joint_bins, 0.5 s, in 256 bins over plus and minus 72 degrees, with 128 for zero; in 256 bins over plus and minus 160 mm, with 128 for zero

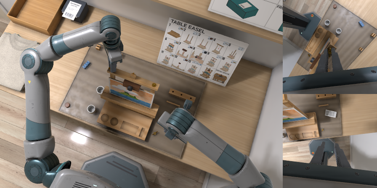R joints 130 41 -89 117 -51 100 91, 424 -181 366, 0 0 -100, -20 -98 0, 34. L joints 113 29 -84 80 120 -116 -163, 578 172 359, -21 -2 -98, 67 72 -16, 12. Torso joints 614. Camera 235 -135 1455, 25 12 -96, 43 -90 0

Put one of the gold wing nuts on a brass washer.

128 128 128 128 128 128 128 68 128 128 128 128 128 128 128 78 128
